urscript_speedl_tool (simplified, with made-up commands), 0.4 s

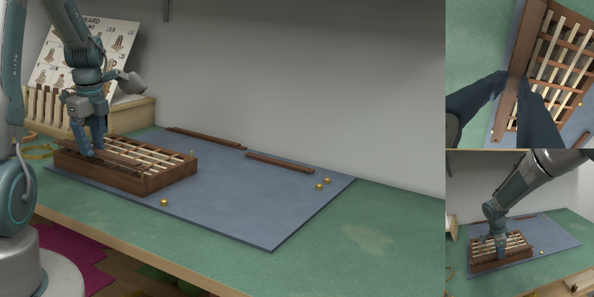R -295 417 1183, 7 99 11, 54 -13 83, 23. Base. Camera 506, 2 32 95, 100 -6 0

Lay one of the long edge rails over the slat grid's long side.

speedl(in_tool([0.000, -0.004, 0.021, -0.02, 0.00, 0.00]), a=5)
rq_move(255)
set_base([0.000, 0.000, 0.000])
